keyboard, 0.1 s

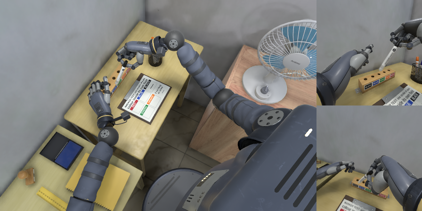R -110 666 495, -51 79 -34, -83 -35 42, 1, tips 16 36 107, 18 59 108, 6 45 63, -10 43 56, -22 42 50. L -178 748 432, 17 54 83, 67 55 -50, 0, tips 65 -96 79, 23 -69 99, 5 -72 105, -12 -67 99, -31 -60 85. Base. Camera 869, 3 90 44, 100 -4 0

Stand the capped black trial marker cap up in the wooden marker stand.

R> a9 f6 s6 i4 q1 l1 x1 L> a6 f4 s6
